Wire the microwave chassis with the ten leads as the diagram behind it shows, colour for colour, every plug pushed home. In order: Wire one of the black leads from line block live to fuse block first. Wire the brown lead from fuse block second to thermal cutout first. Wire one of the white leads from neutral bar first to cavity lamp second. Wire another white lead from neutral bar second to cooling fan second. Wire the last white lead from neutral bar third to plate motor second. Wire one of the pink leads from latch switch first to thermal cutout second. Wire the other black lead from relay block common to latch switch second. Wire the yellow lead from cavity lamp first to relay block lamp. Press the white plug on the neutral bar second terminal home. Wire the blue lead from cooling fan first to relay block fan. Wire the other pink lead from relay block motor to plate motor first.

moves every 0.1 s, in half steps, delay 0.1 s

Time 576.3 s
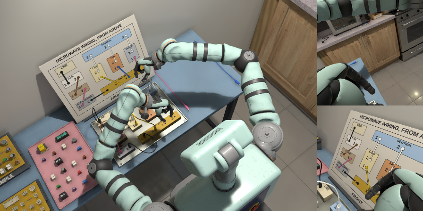C561 R458762432470586458419500559011t513523604i513556605m505536562e565731423 L486768386525590465419500441012t513478605i512444606m506463562e426762330

B523496501
hold
hold
hold
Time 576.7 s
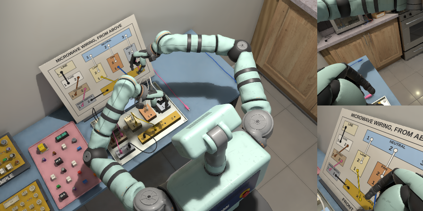C561 R455761438470586458419500559011t513523604i513556605m505536562e562730433 L483768393525591466419500441012t513478605i512444606m506463562e421762339

hold
hold
hold
hold
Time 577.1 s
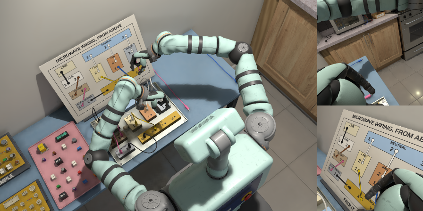C561 R455761438470586458419500559011t513523604i513556605m505536562e561731432 L483768393525591466419500441012t513478605i512444606m506463562e422762339

hold
R496496481512496493500 L486490476
R489498472524494486500 L468486463
R484498468530492483500 L459486459
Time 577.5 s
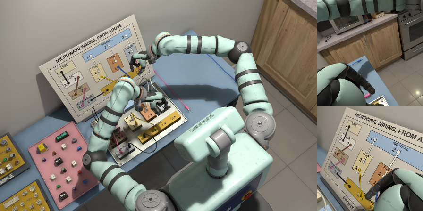C561 R455761436473589463418499557011t513523604i513556605m505536562e560730432 L481766390525591466419500441012t513478605i512444606m506463562e420762338

R485498469530492483500 L459486459
R487500468530492483500 L461484460
R488500470530492483500 L465484458
R488498470530492483500 L466484460
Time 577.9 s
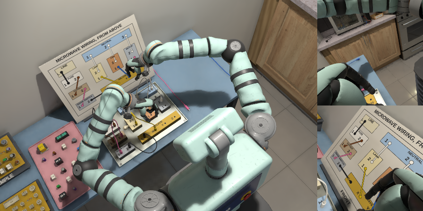C561 R451762430487598483414498552011t513523604i513556605m505536562e553724429 L472764381525591466419500441012t513478605i512444606m506463562e413760329

R489500469530492483500 L464484461e479496463
R489502469530492483500 L464486461
R489504472528492484500 L465486462
R492510477524494486500 L467486466
